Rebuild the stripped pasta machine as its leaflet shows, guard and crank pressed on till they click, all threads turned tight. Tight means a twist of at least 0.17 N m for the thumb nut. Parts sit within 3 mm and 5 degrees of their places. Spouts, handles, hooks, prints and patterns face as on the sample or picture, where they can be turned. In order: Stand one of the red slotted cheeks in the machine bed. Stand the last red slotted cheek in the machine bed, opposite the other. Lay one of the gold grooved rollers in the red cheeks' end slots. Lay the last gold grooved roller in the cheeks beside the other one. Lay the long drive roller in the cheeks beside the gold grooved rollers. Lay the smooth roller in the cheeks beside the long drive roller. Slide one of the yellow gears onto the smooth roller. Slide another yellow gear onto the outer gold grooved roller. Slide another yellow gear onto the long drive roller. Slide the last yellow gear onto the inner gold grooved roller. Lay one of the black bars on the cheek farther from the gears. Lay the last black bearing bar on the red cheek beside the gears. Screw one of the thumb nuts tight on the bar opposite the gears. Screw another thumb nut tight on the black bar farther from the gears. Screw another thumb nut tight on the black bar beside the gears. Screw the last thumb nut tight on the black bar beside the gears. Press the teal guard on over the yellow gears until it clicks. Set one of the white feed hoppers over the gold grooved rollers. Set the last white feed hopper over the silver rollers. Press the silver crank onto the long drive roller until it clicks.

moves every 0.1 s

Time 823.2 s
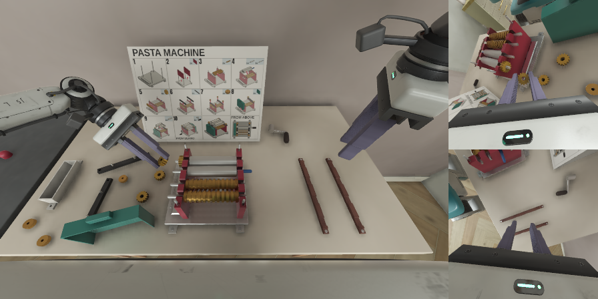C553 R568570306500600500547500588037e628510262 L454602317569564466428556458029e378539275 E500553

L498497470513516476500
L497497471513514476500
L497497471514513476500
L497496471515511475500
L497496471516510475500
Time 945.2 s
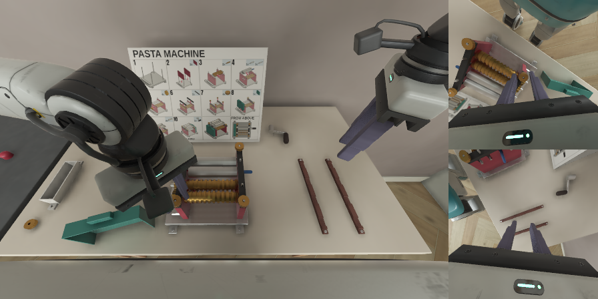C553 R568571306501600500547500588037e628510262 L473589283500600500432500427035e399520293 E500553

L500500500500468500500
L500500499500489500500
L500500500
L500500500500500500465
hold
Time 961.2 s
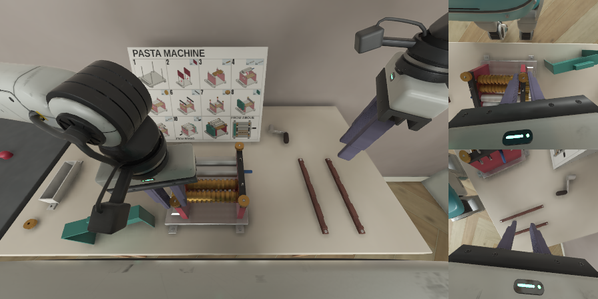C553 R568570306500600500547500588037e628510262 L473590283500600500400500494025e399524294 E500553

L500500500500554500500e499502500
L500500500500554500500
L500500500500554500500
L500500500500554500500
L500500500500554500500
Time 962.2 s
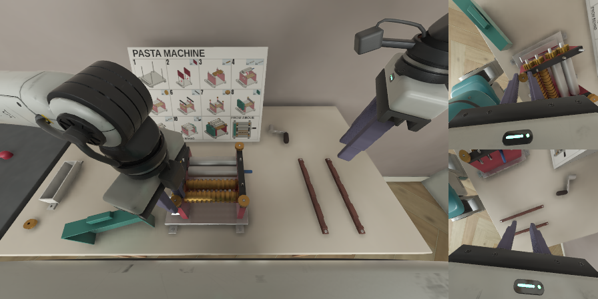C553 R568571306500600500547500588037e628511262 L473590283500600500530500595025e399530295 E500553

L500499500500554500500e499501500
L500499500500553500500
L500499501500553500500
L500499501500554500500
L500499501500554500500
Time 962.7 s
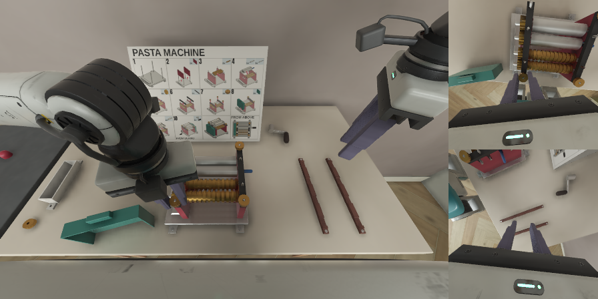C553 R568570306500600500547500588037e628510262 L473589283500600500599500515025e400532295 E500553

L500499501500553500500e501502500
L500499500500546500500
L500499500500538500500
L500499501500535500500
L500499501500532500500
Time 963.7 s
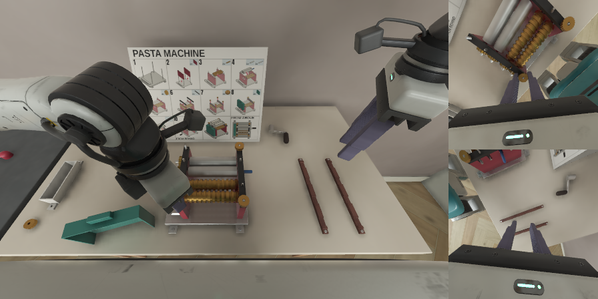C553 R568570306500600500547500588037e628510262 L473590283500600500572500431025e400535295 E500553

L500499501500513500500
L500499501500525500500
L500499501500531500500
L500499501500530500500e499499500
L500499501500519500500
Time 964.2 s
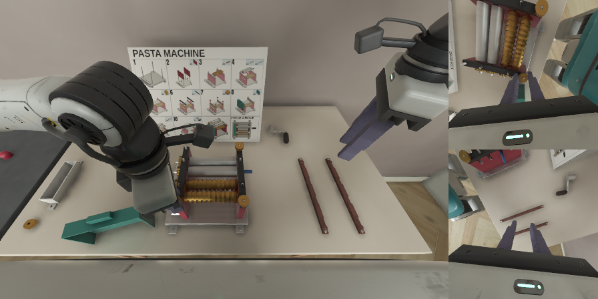C553 R568570306500600500547500588037e628510262 L473590283500600499535500406025e400536295 E500553

L500499500501508500500
hold
L500499500500500500500
L500499500500499500510
hold
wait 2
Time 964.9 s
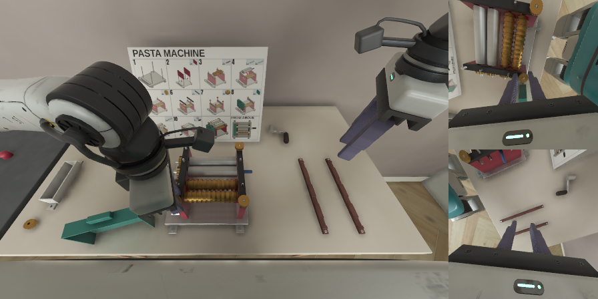C553 R568570306500600500547500588037e628510262 L473590283500600500531500405028e400536295 E500553

L499500500
hold
hold
hold
L500500500500477500500
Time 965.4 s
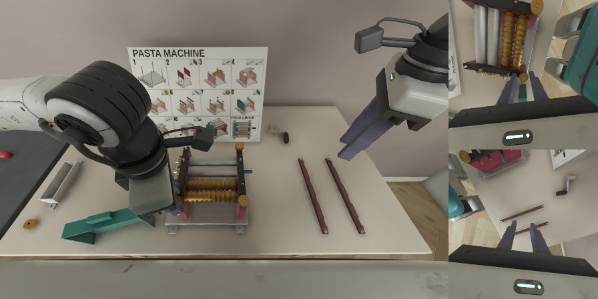C553 R568570306501600500547500588037e628510262 L473590283500600500532500405034e400536295 E500553

L500500500500454500500
L500500500500446500500
L501500500500445500500e499493501
L500500500500444500500
L500500500500444500500
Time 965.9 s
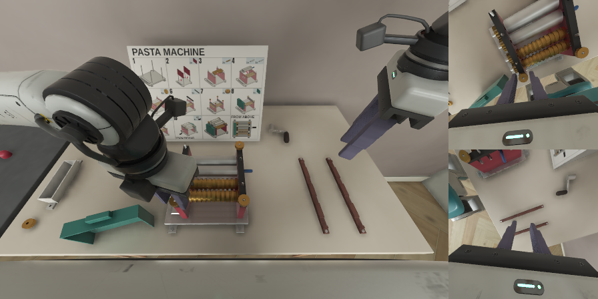C553 R568570306500600500547500588037e627510262 L473589283499600500598501483034e400532295 E500553

L500500500500445499500
L500500500500445499500
L500500500499444500500
L500500500499448500466
L500500500500468500500
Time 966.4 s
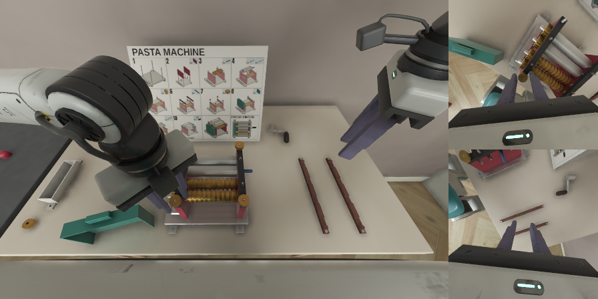C553 R568570306500600500547500588037e628510262 L473589283500600500569501572034e400531295 E500553

hold
hold
hold
hold
L500500500500513500500e499499500
L500500500500527500500
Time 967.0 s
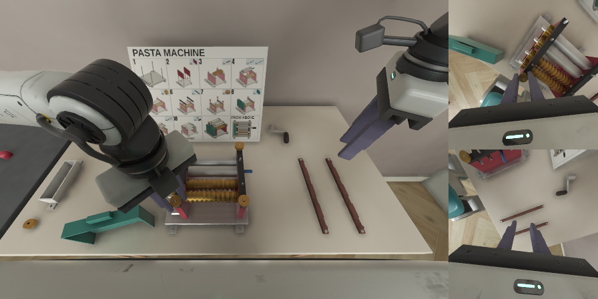C553 R568570306500600500547500588037e628511262 L473590283499600500575501566025e400532295 E500553

L501500500500533500500
L501500500500531500500
L500500501500519500500
hold
hold
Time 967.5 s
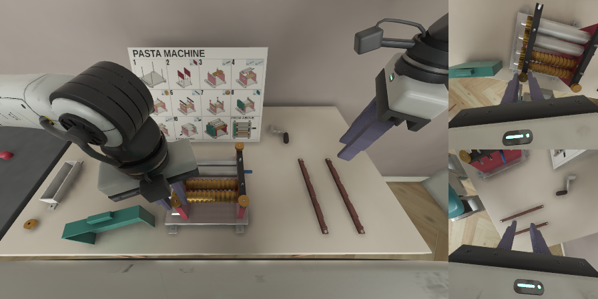C553 R568571306501600500547500588037e628511262 L473590283500600500593501536024e400533295 E500553

hold
L500500500500501500511
hold
hold
hold
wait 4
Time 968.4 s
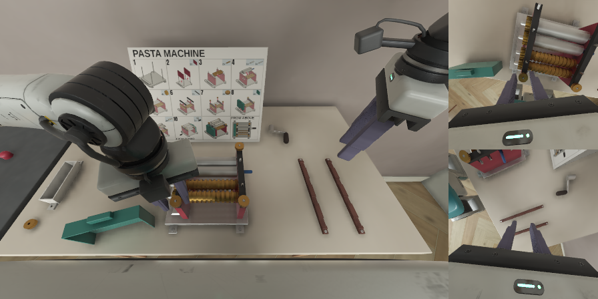C553 R568571306500600500547500588037e628510262 L473590283500600500594500535035e400533295 E500553

L500491500
L498482500500499500510
L488473500500496500500
L476470499499490501500
L462482498498481502500e466489473
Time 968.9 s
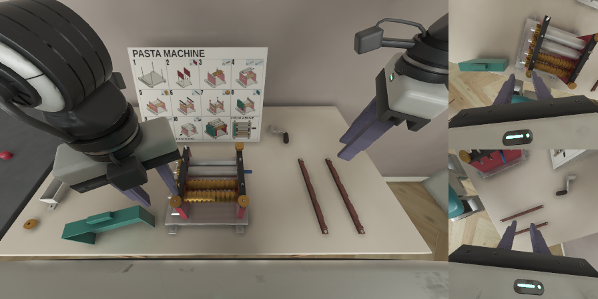C553 R568571306500600500547500588037e628510262 L466578283499600499589501545045e395527292 E500553

L453499497496474502500e456500461
L450509497496471503500e457506456
L450512497497470504500
L451512497497469505500
L451512497497469506500
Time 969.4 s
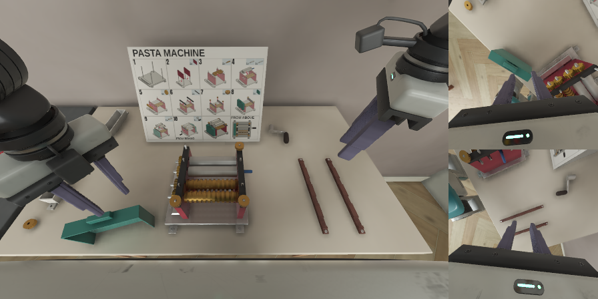C553 R568570306500600500547500588037e628510262 L439583281496600491551510586045e373529267 E500553

L451512497497469506500
L451513497498469506500
L451512497498470507500
L451512497498470508500
L452512497499470508500
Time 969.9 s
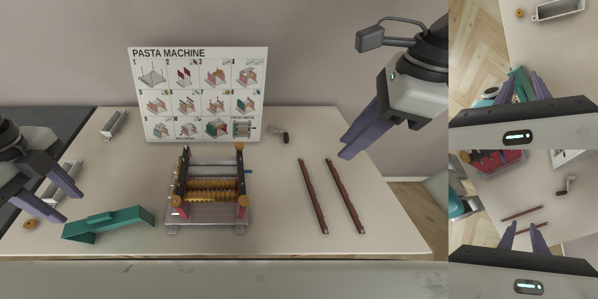C553 R568570306500600500547500588037e628510262 L412590279492598483493517598045e364532242 E500553

L451512497499470509500
L451512498499470509500
L452512498499470509500
L452512497500471510500
L451513497500471511500
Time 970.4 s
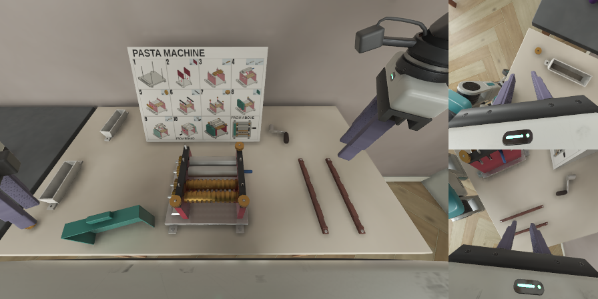C553 R568570306500600500547500588037e628510262 L385597278488596475438513578045e363531227 E500553

L452515498500471511500
L455518498501472511500
L462524499501478509500
L472527499501486506500
L484524500501493504500
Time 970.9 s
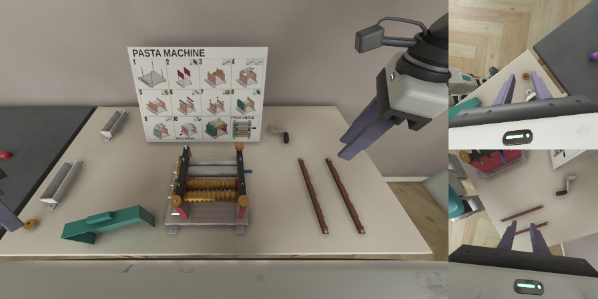C553 R568570306500600500547500588037e628510262 L365609276485594469411501546045e363531224 E500553

L494516501
L499508501
L500502500500500500500
hold
hold
hold
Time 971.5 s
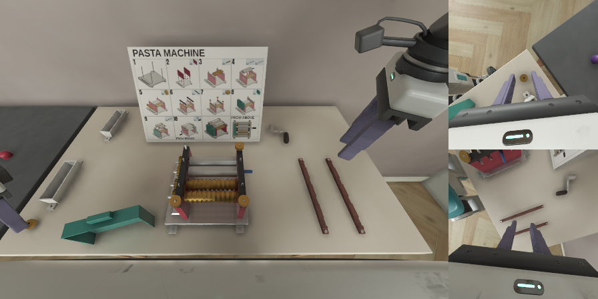C553 R568570306501600500547500588037e628510262 L364612277485594469411500545045e363531225 E500553

L501505500
L501510500
L500514500
L500515501
L500512501
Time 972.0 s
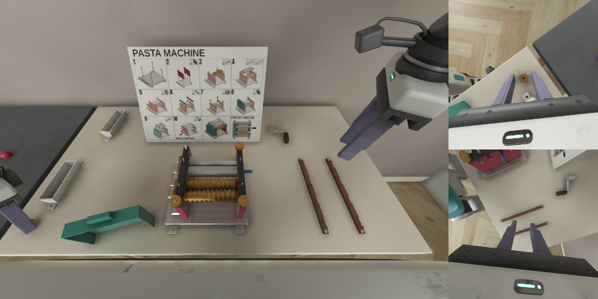C553 R568570306501600500547500588037e628510262 L364617277485594469411500545045e363532227 E500553

L501508500
L501504499
L500502500
hold
L500500500500500500460
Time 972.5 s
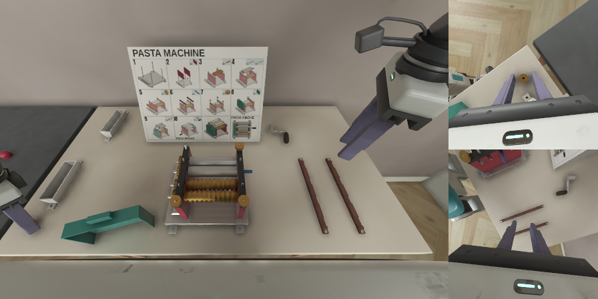C553 R568570306501600500547500588037e628510262 L364620277485594469411500545045e363532227 E500553

L500499500500500500460
L500499500500500500460
L500500500500500500468
hold
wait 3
L500492500
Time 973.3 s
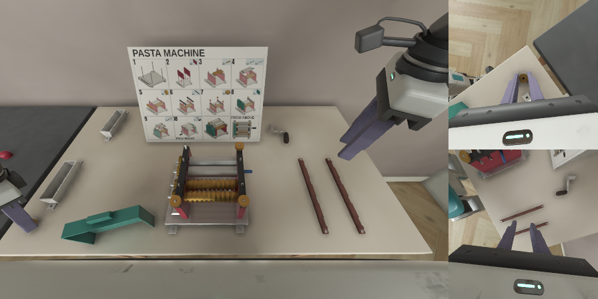C553 R568570306500600500547500588037e628510262 L364620277485594469411500545024e363532227 E500553

L501482500
L508470503501497500500
L517462507502493500500
L530464512504485501500
L541472517505478501500
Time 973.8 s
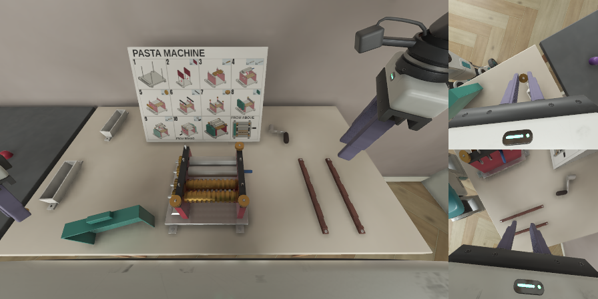C553 R568570306501600500547500588037e628510262 L374602281488595472405497530024e363531226 E500553

L547480520506474500500
L549484521506472500500
L550486521505472499500
L551486520505472499500e502501527
Re500498499 L550486521504471499500e504498527
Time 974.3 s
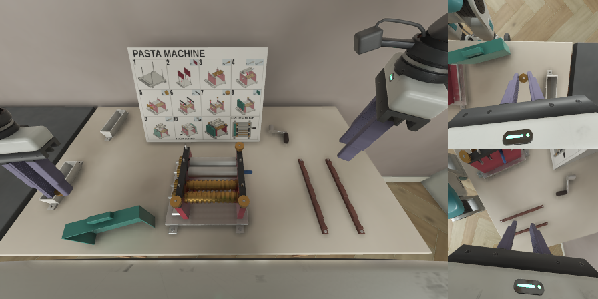C553 R568571306501600500547500588037e628510262 L399595291500598478401496484024e363533239 E500553

L550486521503471498500e505497528
L550486521503471497500
L550486521502471497500
L550486521501471497500
L550486521501471496500
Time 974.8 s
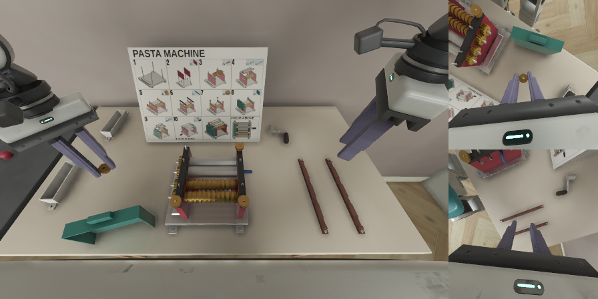C553 R568571306501600500547500588037e628510262 L429586303515598487428502431024e368532256 E500553

L550486521500472496500
Re500501500 L550485521499472495500e515493531
L550485521498471495500
L549485521498471495500
L550487521497472494500
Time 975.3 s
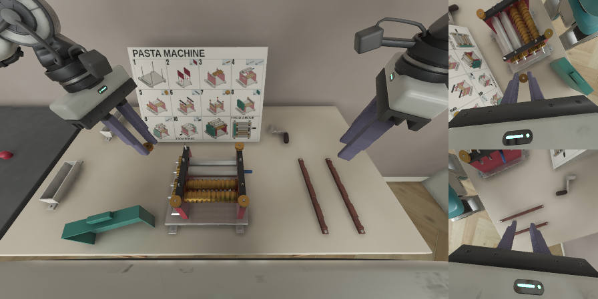C553 R568570306501600500547500588037e628510262 L456578315527596495473503404024e377529274 E500553

L549491521497474494500
L543501518498480495500
L534511514499487496500
L520515508499493498500
L508513503
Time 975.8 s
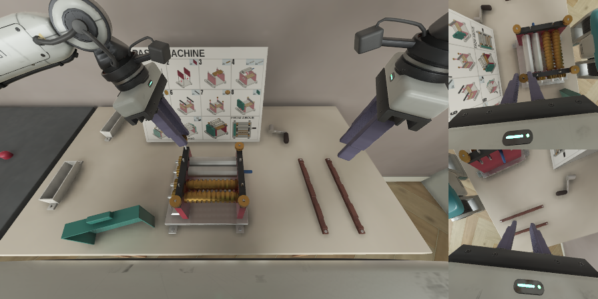C553 R568570306501600500547500588037e628510262 L474581322534594500500500400024e387530285 E500553

L501508501
hold
hold
L500500499
hold
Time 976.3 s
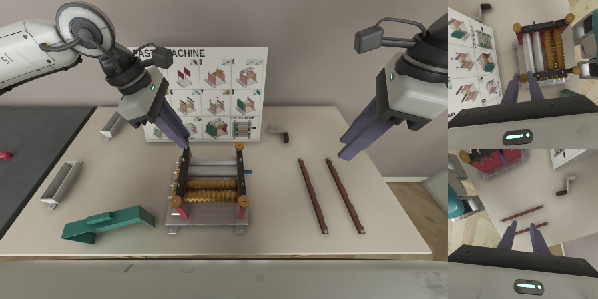C553 R568570306500600500547500588037e628510262 L474583322534594500500500400024e387531285 E500553

hold
hold
L500503500
L500506499500500499500
L500508499
L500509499
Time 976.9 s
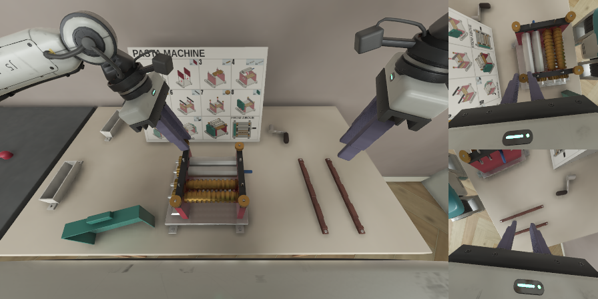C553 R568570306501600500547500588037e628510262 L474585322535594500500500400024e386532285 E500553

L500509500
L500507500
L500504500
hold
L500501499
hold
L500501499500500500511
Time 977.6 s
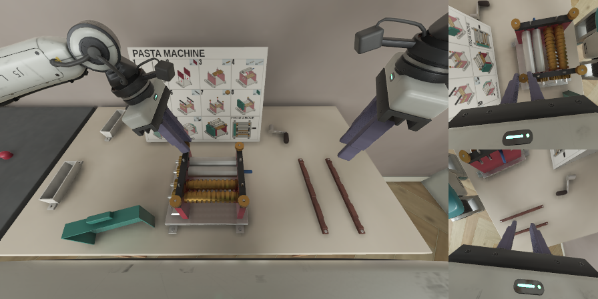C553 R568570306500600500547500588037e628510262 L474588322535594500500500400024e386533285 E500553

hold
hold
hold
hold
hold
L499497501500500507506
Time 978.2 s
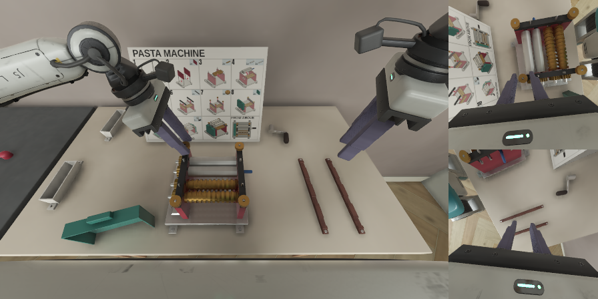C553 R568570306501600500547500588037e628510262 L474588322533594500500500400041e386533285 E500553

L498494501500500513500e520483517
L499497501500500515500e525480519
L499502500500500516500
L498505500500500516500
L498505501500500514500
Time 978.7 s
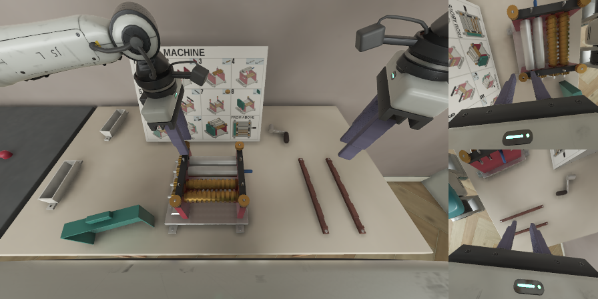C553 R568570306501600500547500588037e627510262 L473587322505600500500500400041e399525294 E500553

L498503501500499509500
L499500500500500503500
hold
L500500500500500500460
hold
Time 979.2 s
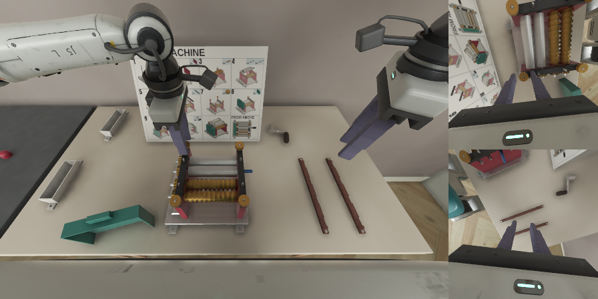C553 R568570306501600500547500588037e628510262 L473588322500600500500500400041e403523296 E500553

hold
hold
hold
hold
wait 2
L500500501500524499500
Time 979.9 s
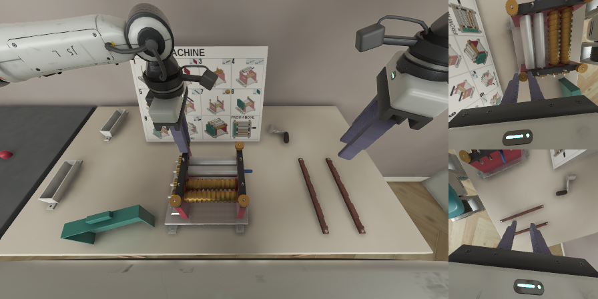C553 R568570306500600500547500588037e628510262 L473588322500600500500500400024e403523296 E500553

L500501501500549499500
L500501501500558500500
L500501501500559500500
L500501501500559500500
L500501500500558500500
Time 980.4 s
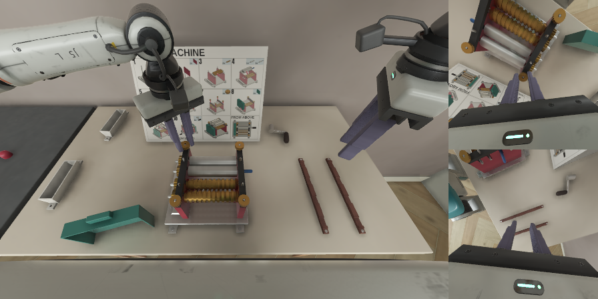C553 R568570306500600500547500588037e628510262 L473588322500600499415499448024e403526297 E500553

L500501500500558500500
L500501501500559500500
L500501501500559500500e500499500
L500501501500559500500
L500501501500559500500
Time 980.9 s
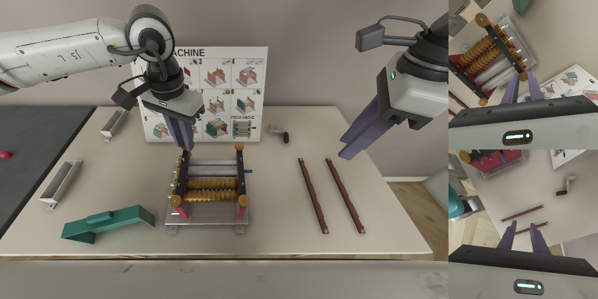C553 R568570306500600500547500588037e627510262 L473588322499600500415500553024e403527297 E500553

L500501501500558500500
L500501501500558500500
L500501501500559500500
L500501501500559500500
L500501501500559500500
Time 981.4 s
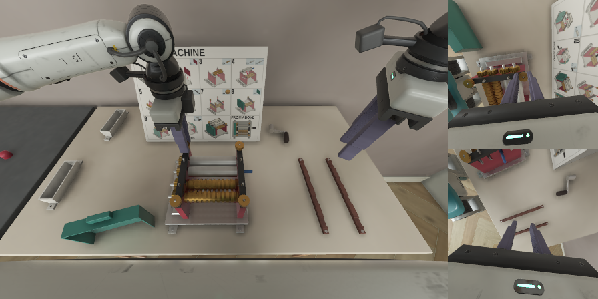C553 R568570306501600500547500588037e628510262 L473588322500600500510500600024e403529297 E500553

L500501501500558500500
L500501501500558500500e500500500
L500501501500559500500
L500501501500559500500
L500501501500559500500
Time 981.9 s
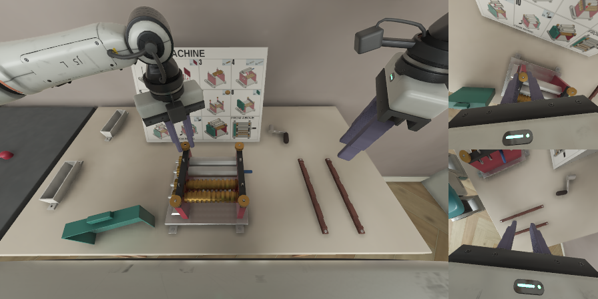C553 R568570306501600500547500588037e628510262 L473589322500600500593500536024e403530297 E500553

L500501501500559500500
L500501501500558500500
L500501501500558500500
L500501501500559500500
L500501501500555500511e500499500
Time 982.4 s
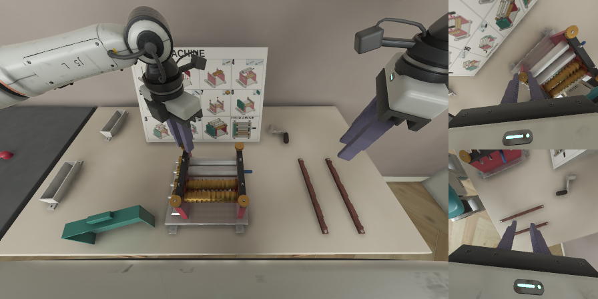C553 R568570306500600500547500588037e628510262 L473589322500600500574500433024e403532297 E500553

L500501501500534500500
L500501501500512500500
hold
hold
hold
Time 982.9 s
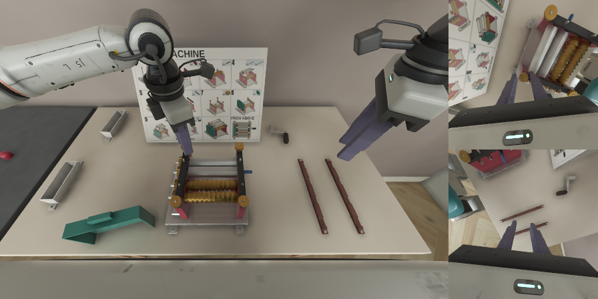C553 R568571306501600500547500588037e628510262 L473589322500600500550499413035e403532297 E500553

L500500500500477500500
L500500500500454500500
L500500500500445500500
L500500500500445500500
L500500500500445500500
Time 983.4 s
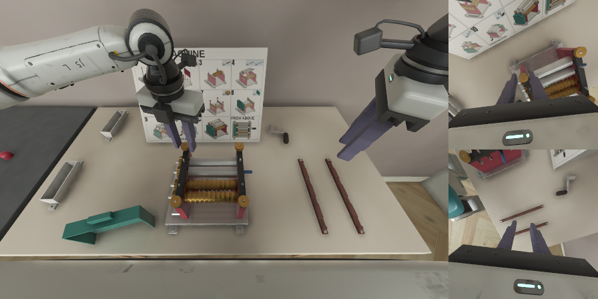C553 R568571306500600500547500588037e628510262 L473589323500600500598500481035e403532297 E500553

L500500500500445500500e501495500
L500500499500445500500
L500499500500445500500
L500499500500445500500
L500500500500445500500
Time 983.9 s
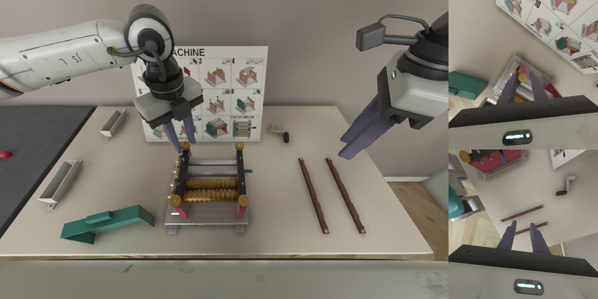C553 R568570306500600500547500588037e628510262 L473588322500600500573500568035e403529297 E500553

L500501500500445499500
L500500500500445499500
L500500500500445500500
L501500500500445500500
L501500500500445500500e500496500
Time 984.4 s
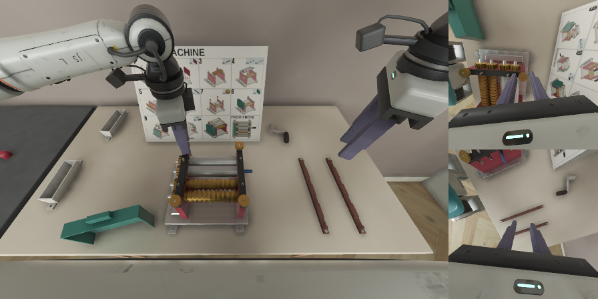C553 R568570306501600500547500588037e627510262 L473588322500600500468500595035e403529297 E500553

L500500500500446500500
L499500500500446500500
L500500500500445500500
L500500500500445500500
L500500500500445500500e499494499
